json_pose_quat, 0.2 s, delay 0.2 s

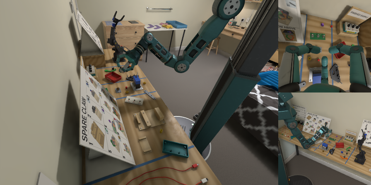R 550 209 167, 62 27 -73, 34 -94 -6, 26, tips 0 -21 136, 18 11 136, -18 10 137. Base. Camera 190 814 565, 27 -72 -64, -92 -38 5
{"arm": {"position": [0.550, 0.209, 0.167], "rotation": [0.092, -0.919, -0.150, -0.353], "gripper": 0.026, "thumb": [0.000, -0.021, 0.136], "index": [0.018, 0.011, 0.136], "middle": [-0.018, 0.010, 0.137]}, "base": [0.000, 0.000, 0.000]}

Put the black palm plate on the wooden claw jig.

{"arm": {"position": [0.550, 0.209, 0.158], "index": [0.018, 0.010, 0.137]}}
